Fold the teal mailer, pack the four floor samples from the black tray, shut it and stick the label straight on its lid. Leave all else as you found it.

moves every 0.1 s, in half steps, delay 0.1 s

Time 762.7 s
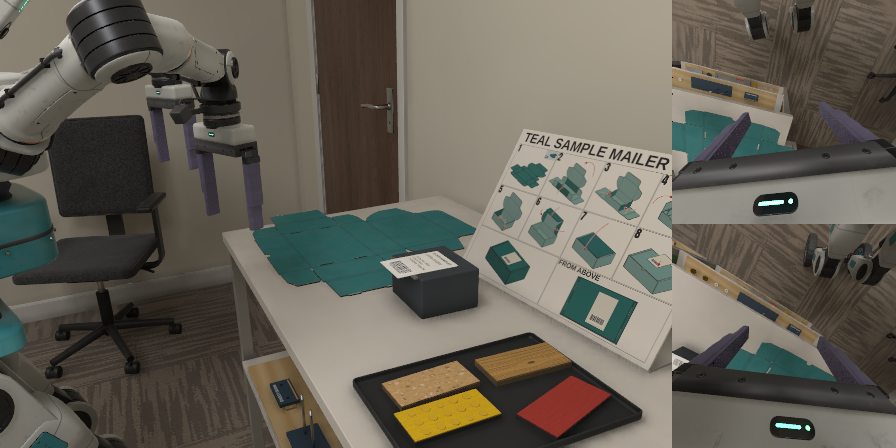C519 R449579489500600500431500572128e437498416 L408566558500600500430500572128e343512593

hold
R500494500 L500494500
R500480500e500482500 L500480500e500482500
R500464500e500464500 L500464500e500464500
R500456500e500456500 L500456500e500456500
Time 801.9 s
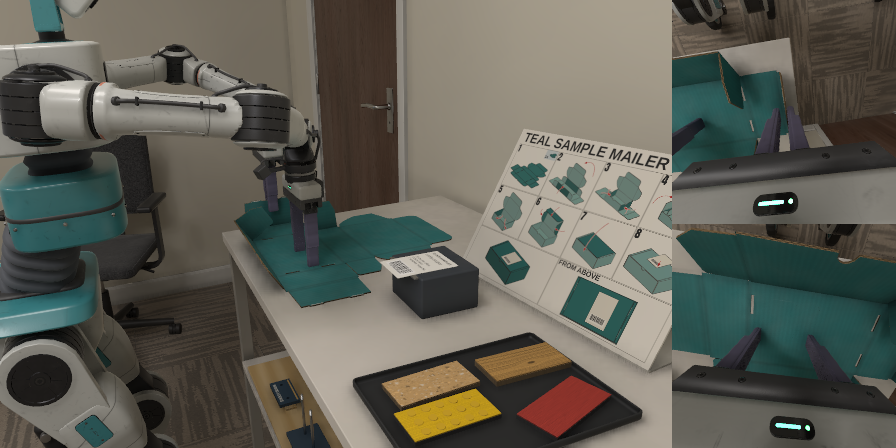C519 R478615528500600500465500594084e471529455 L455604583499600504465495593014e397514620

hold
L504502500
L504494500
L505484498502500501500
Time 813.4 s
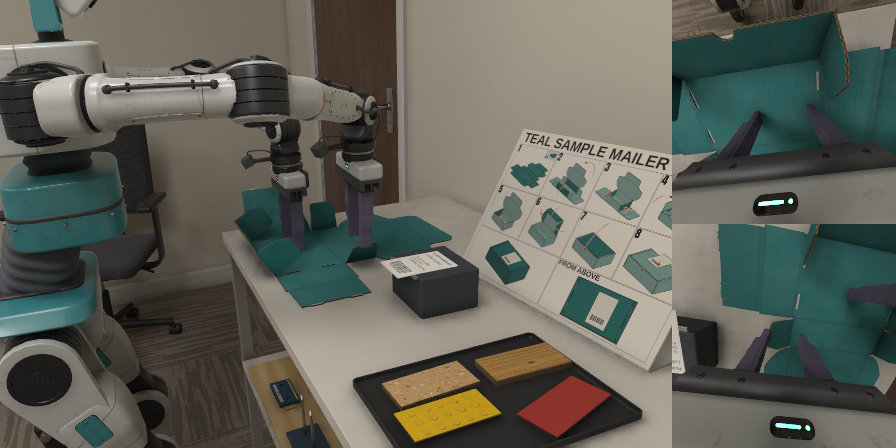C519 R507601517498600505465495594052e472519449 L470615549501600500465500594084e417524597

R479512558511498504500
R479524558512498507500
R481536553510498506500
R484548545510498506500
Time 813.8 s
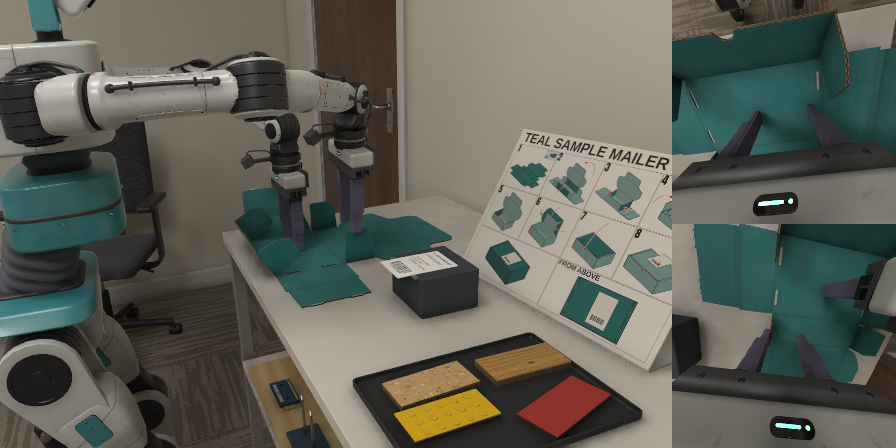C519 R502598529497599510465490593049e472519457 L470615549501600500465500594084e417524597

R488556536509500504500
R494562521507500503500
R493544527509500504500
R493528523e496514509
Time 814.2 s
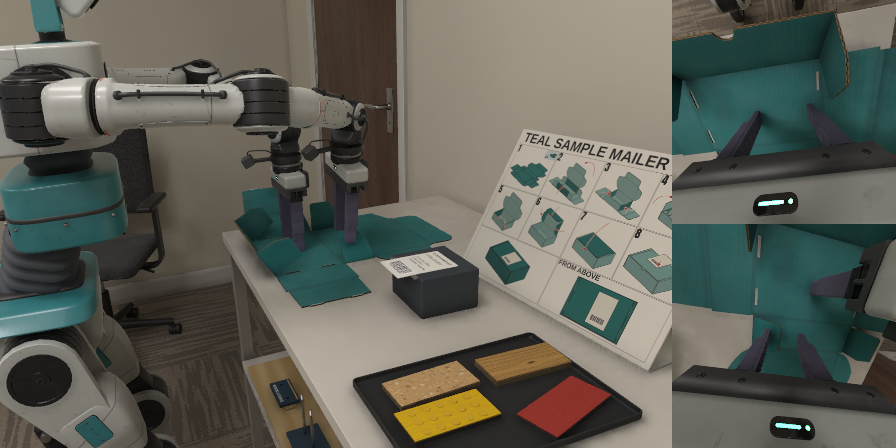C519 R500607536494599515465484592050e471525461 L470615549500600500465500594084e417524597

R496524516504500501500e498506510
R499522508
R502516505
R503510503
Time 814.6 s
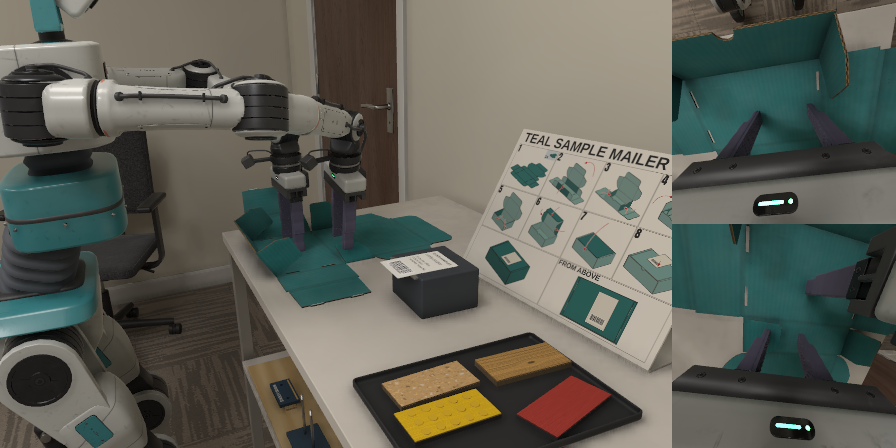C519 R499611538494598516465483592050e471526462 L470615549500600500465500594084e417524597

R504506501
hold
hold
R506480491
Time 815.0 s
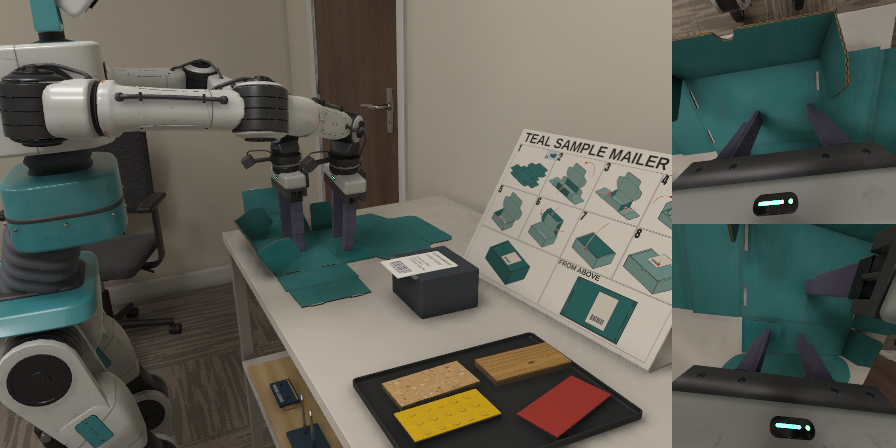C519 R499611538494598516465483592050e470527462 L470615549500600500465500594084e417524597

R510456480
R515446463
R514446448
R516450429
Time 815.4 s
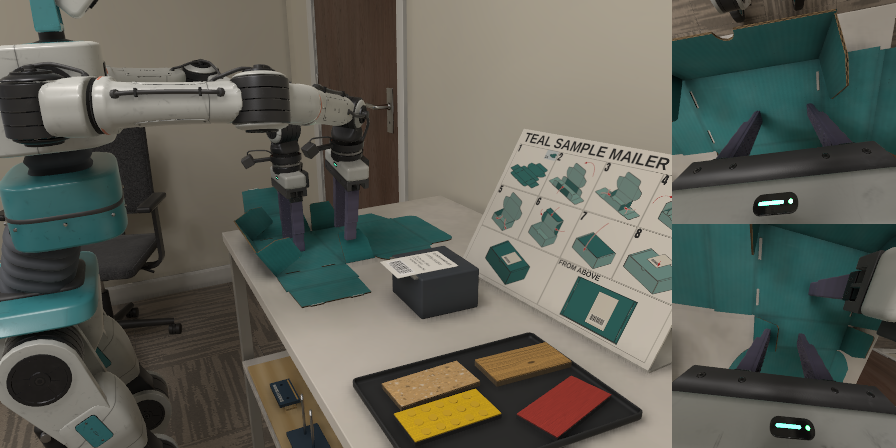C519 R501602532494598517465483592050e472523457 L470615549500600500465500594084e417524597

R513460413e501468416
R507480402497498501500
R497498400496500500500
R487520402494500500500
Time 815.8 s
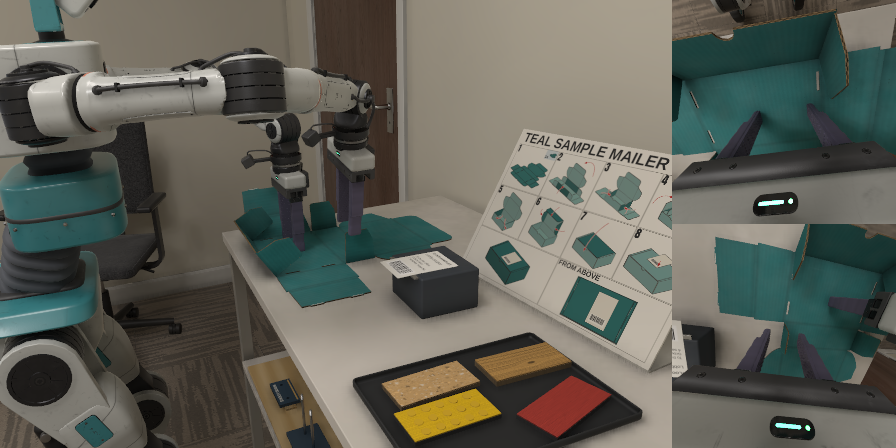C519 R501594510495599515465484592050e471516434 L470615549500600500465500594084e417524597

R482534405492500499500
R478542405492500499500
R476542409492500499500e475500432
R479542423494500500500
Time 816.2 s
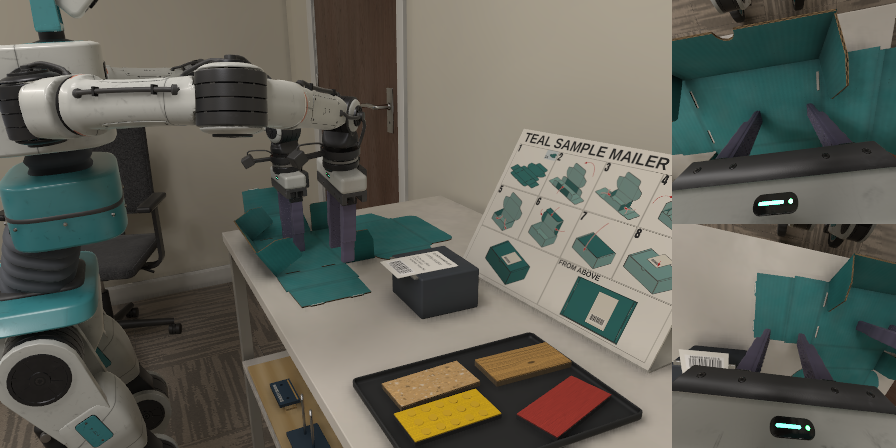C519 R497601491497599511465488593050e468518420 L470615549500600500465500594084e417524597

R486540438494500500500
R491544462
R497546481
R500544494
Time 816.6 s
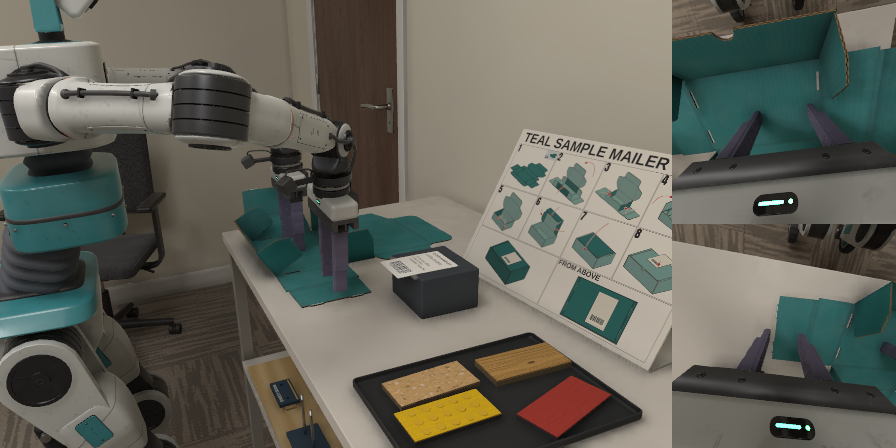C519 R494610480497600508465492593050e464519411 L470615549500600500465500594084e417524597

R502538501
R500522511
R497508518
R495506524
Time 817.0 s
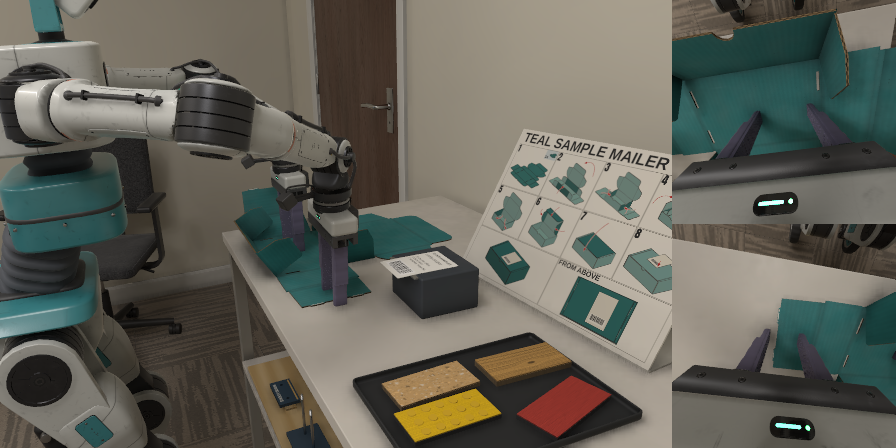C519 R493615480498600507465493593051e464522412 L470615549500600500465500594084e417524597

R494504526
R494500519
R498494510
R498488510
